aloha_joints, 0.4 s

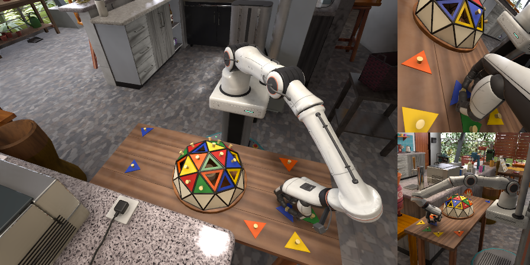R joints -39 76 40 -52 125 125, 573 351 19, 1 -1 -100, -61 -79 0, 0, tips 24 50 154, 26 80 157, 9 61 100, -14 57 89, -30 57 80. Torso joints 541. Base. Camera 1008 186 789, -65 -29 -70, -36 93 -4
[-0.686, 1.319, 0.695, -0.914, 2.183, 2.173, 0.00, 0.024, 0.050, 0.154, 0.026, 0.080, 0.157, 0.009, 0.061, 0.100, -0.014, 0.057, 0.089, -0.030, 0.057, 0.080, 0.541, 0.000, 0.000, 0.000]

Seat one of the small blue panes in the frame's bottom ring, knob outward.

[-0.705, 1.239, 0.758, -1.071, 2.248, 1.967, 0.00, 0.025, 0.052, 0.153, 0.027, 0.077, 0.155, 0.009, 0.062, 0.094, -0.014, 0.058, 0.084, -0.030, 0.058, 0.075, 0.541, 0.000, 0.000, 0.000]
